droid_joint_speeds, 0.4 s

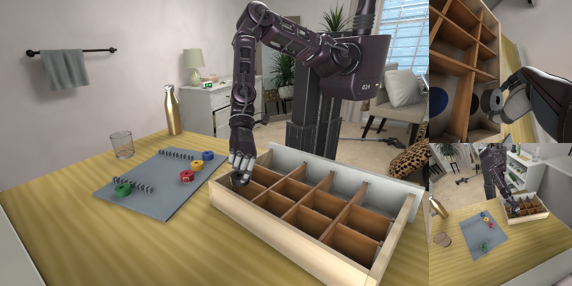R joints 27 123 -84 100 21 0 76, 222 -624 101, -7 -26 -96, 96 -27 0, 27, tips 12 10 104, 12 63 105, 5 38 53, -8 36 47, -19 35 43. Torso joints 703. Base. Camera 631 -861 391, -85 36 -39, 41 91 -7

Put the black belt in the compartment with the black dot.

[0.52, -0.28, -0.43, -0.13, -0.13, -0.16, -0.12, 0.85, 0.000, 0.000, 0.000, 0.000, 0.000, 0.000, 0.000, 0.000, 0.000, 0.000, 0.000, 0.000, 0.000, 0.000, 0.000, 0.000, 0.000, 0.000, 0.000]
